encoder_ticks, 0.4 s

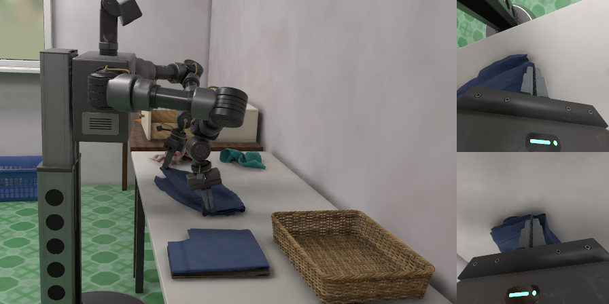R joints 90 21 -120 128 -66 -32 97, 411 -162 42, 23 4 -97, -97 -11 -24, 3. L joints 90 45 -122 137 -62 -2 153, 261 269 59, -34 -10 -93, 35 91 -22, 3. Torso joints 712. Base. Camera 246 -1867 666, 12 96 -24, 99 -11 6
3067,2287,684,3501,1294,1686,3149,3,3073,2561,660,3602,1339,2024,3790,3,712,0,0,2048

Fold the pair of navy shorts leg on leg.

3055,2280,672,3500,1284,1667,3164,4,3038,2543,647,3594,1333,2004,3789,3,712,0,0,2048
